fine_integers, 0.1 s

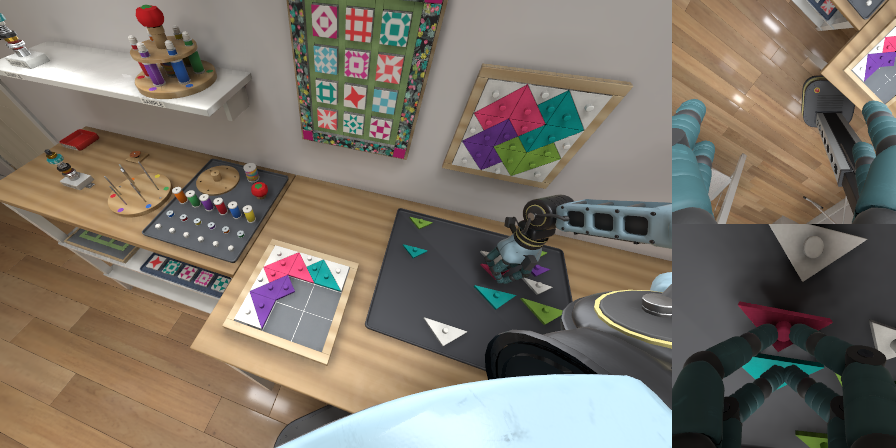R 277 -551 48, -9 4 -99, -42 -91 0, 7, tips 19 -12 131, 19 11 131, -19 6 130, -19 -5 130. L 472 389 553, 0 0 -100, 0 -100 0, 112, tips 19 66 131, 19 -66 131, -19 -66 131, -19 66 131. Base. Head -21 52. Camera 123 -28 686, 57 -22 -79, -36 -93 0
27694,-55053,4788,-30449,6756,1540,704,1879,-1178,13106,1857,1146,13120,-1857,602,13036,-1857,-550,13034,47207,38940,55299,-31402,9,41,11170,1857,6609,13105,1857,-6609,13104,-1857,-6609,13104,-1857,6612,13102,0,0,0,-3684,9082

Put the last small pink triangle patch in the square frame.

28885,-51274,7384,-30433,6750,1555,0,1878,-319,12794,1857,-283,12528,-1857,-417,12545,-1857,529,12520,47176,38988,55298,-31413,8,20,11170,1857,6609,13105,1857,-6609,13104,-1857,-6609,13103,-1857,6612,13102,-22,-8,-2,-3680,9080
